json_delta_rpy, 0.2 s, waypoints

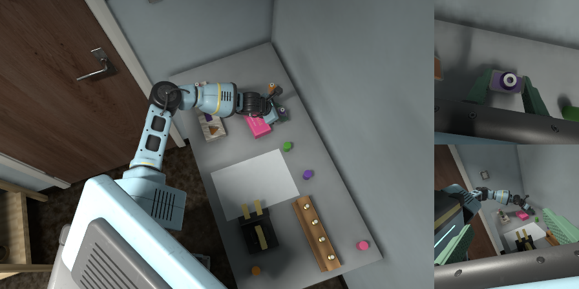R 379 -51 442, -15 99 -7, 99 15 -2, 110. L 437 715 42, 59 25 -77, 39 -92 0, 46. Base. Camera 365 127 1171, -14 36 -92, 99 11 -11

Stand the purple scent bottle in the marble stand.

{"right": {"position": {"x": -0.2, "y": 0.2, "z": 0.1}}, "left": {"position": {"x": -0.3, "y": -0.2, "z": -0.2}, "rotation": {"roll": 0.0, "pitch": 0.1, "yaw": 0.0}, "grip": 0.33}, "base": {"forward": -0.1, "left": 0.1, "turn_left": 0.0}}
